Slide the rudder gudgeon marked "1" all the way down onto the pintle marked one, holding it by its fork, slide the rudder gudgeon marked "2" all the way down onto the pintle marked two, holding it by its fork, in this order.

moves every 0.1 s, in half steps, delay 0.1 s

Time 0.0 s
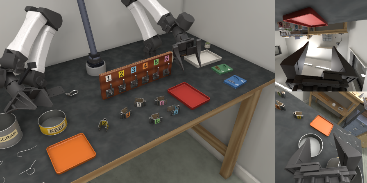C536 R413630414569542441466447422075 L557632484522534409595473514075

hold
L497500499511502495500
L495498498526504489500
L488494492544510481500
L483492485556518474477
L471494477564526471500
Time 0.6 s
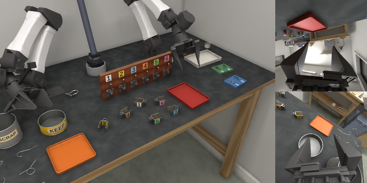C536 R413630414569542441466447422075 L556632483522550416593464503064

L458498472565532473500
L441502464563538476500
L428506452561546479500
L420508443553552482500
L415510436548554486500
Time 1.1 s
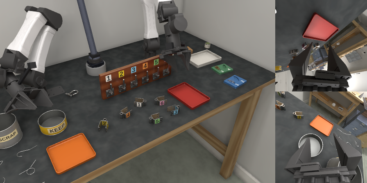C536 R413630414569542441466447422075 L543633474515582445577456455052

L409514434542556491500
L405516434537558495500
L402520437533560497500
L404522441531562502500
L405524444529564507500
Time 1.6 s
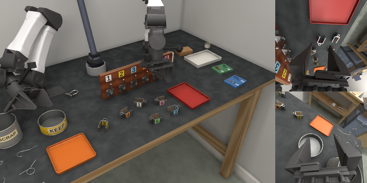C536 R413630414569542441466447422075 L521637457500595469543472414052

L407524450528568510500
L417526461528568514500
L430526477527562517500
L445524488522552517500
L462518498517540515500
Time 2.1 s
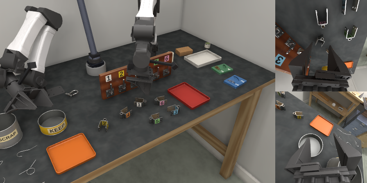C536 R413630414569542441466447422075 L502642448480598496494494400052

L477514501511524511500
L486508502506512504500
hold
hold
L495506498501502502500
L487522499497504503500
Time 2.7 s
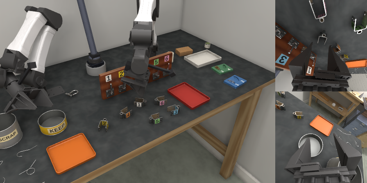C536 R413630414569542441466447422075 L498644448475597505480500402052

L477540501496504506500
L479554507
L487548505497502503500
L493542505
L493534505
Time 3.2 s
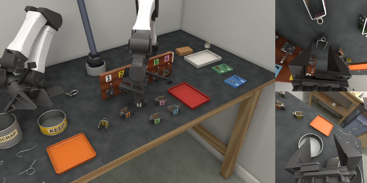C536 R413630414569542441466447422075 L495653448473596503478497402052

L495520504
hold
L495504504
hold
L495502504501500502460
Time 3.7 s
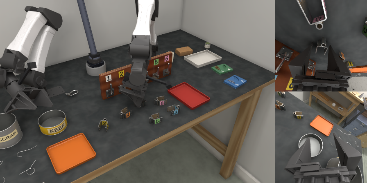C536 R413630414569542441466447422075 L495657448473596502478496402052

L495502504501500502460
L495502504501500502460
L495502504501500502470
L495500504
L496486502500494500500
L498474501498482496500
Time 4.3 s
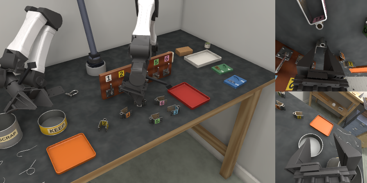C536 R413630414569542441466447422075 L495657448473596502478496402029

L496464495495462493500
L493456488492444492500
L487454484489432494500
L483454481489428494500
L480454483490430498500
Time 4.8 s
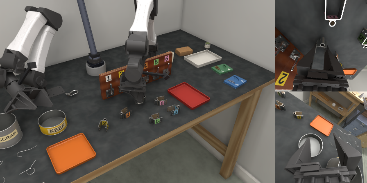C536 R413630414569542441466447422075 L495653449479598494513497401029

L476454484489428500500
L474454485491428504500
L470454486493428505500
L470452485493428505500
L469458487496428506500
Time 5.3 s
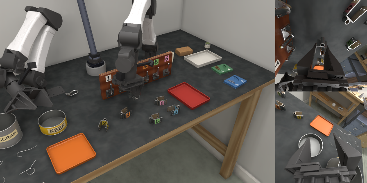C536 R413630414569542441466447422075 L490645447487597481568494427029

L470470491499428507500
L469478493501426508500
L469482493503428507500
L468480492503428507500
L468480492500428506500
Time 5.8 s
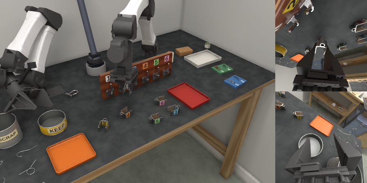C536 R413630414569542441466447422075 L483637445495596474598499480029

L471482493500428504500
L474488494502432504500
L475494493501438502500
L481498495500448500500
L488498498497462499500
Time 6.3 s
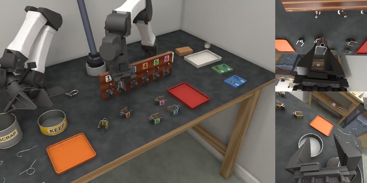C536 R413630414569542441466447422075 L476633444506597475593504538029

L495500498497480499500
hold
hold
L487500516
L477498533
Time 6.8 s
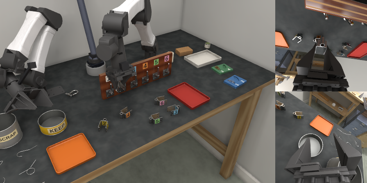C536 R413630414569542441466447422075 L475633443510596476585505553029

L471498545496500500500
L474492541
L479486533
L483486522
L489492511494500500500
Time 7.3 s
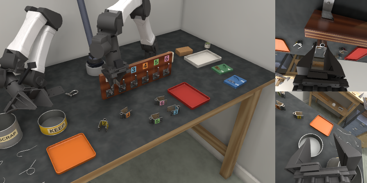C536 R413630413569542441466447422075 L469634452511596476585504553029

L495498504
L497500499
L499500498
L499502498
L498504501
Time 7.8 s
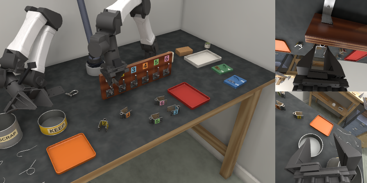C536 R413630414569542441466447422075 L468636453510596475585505552029

hold
hold
hold
L501506502
L503522501496498502500
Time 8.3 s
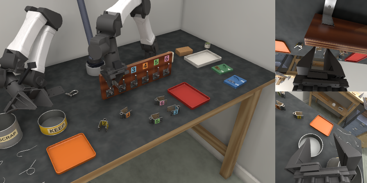C536 R413630414569542441466447422075 L468637453510596474585505552029

L503530503
L502528504
L502526504
L502524504
L501520502
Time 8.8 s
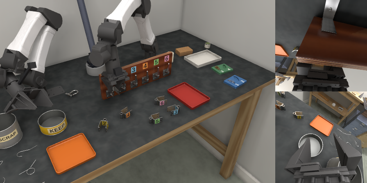C536 R413630414569542441466447422075 L468646453510596474585506553029

L501520502500500500500
L503522501
hold
hold
R506490500502498510500 L501520502502500499515
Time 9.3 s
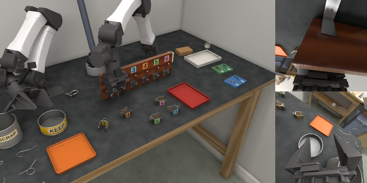C536 R413630414569542441466447422075 L468647453509596473585507553029

R513484501502496521500 L501518502
R529486501503488542500 L503502497
R544500501505482559477 L508484488500500500500
R557508502506474567500 L511466480
R564514502506468567500 L516456472
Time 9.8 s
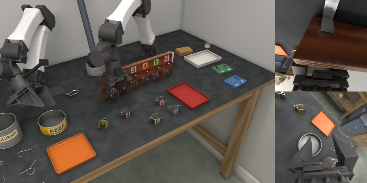C536 R420629414558562448491442419056 L469645452510596473585506553044

R570520501507462564500 L529456481497506508500
R580526504507456562500 L544460501495514515500
R583530506506450556500 L564462528494516516500
R588532509506444552500 L578458547492516512500
R587532507505438548500 L585458558494514507500
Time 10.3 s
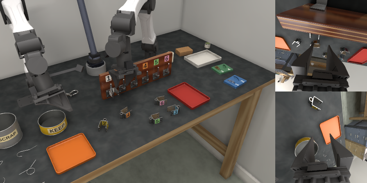C536 R439634413535588467545453424052 L479636453500595470588514546044

R583532506506436545500 L585462558494512502500
R575532508508434544500 L586468560495510498500
R568532508507434543500 L586472566498510494500
R557530506508436540500 L587474568499510492500
R544526506511442537500 L585474568499510492500
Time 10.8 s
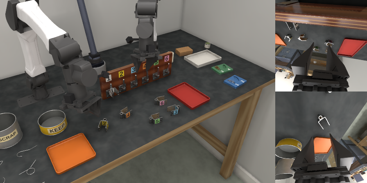C536 R459641413515597483589479459052 L501627466498594466592515537044

R528520505511454530500 L586478570501508491500
R515514505508466525500 L588482571500508489500
R505508502504482516500 L584488565502508488500
R503504501503492507500 L574492558502508488500
L561496546502508490500
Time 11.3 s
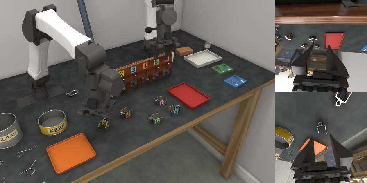C536 R464644414500600491599499485052 L522622481506594466595506531044

L544498538502506495500
R502504499 L523500523
hold
L501502508500500500500
hold
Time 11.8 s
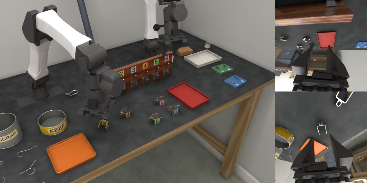C536 R464644414499600492599499486052 L530622487508594466596502528044

hold
R503524507501498497500
R505544513502498495500
R502556514505498496500
R499550509
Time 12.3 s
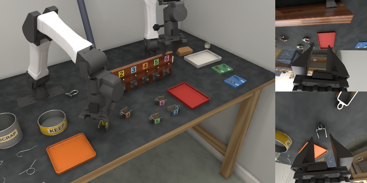C536 R465650415501600493599498486052 L530622487508594466596502528044

R500544504
R500542504
R498532505
R497520503
hold
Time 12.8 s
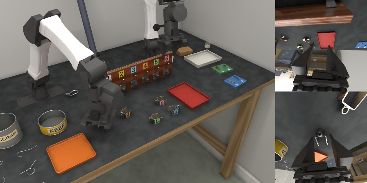C536 R465657415503600492599496486052 L530622487508594466596502528044

hold
R498510505503500501460
R498510505503500501460
R497508503503500501460
R499508503503498501471
hold
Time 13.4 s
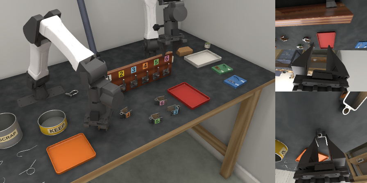C536 R465657415503600493599496486029 L530622487508594466596502528044

R499508503503500501500
R501498502502498499500
R502480499498496494500
R509460511493488483500
R525442535489476468500
R537434556487468464500
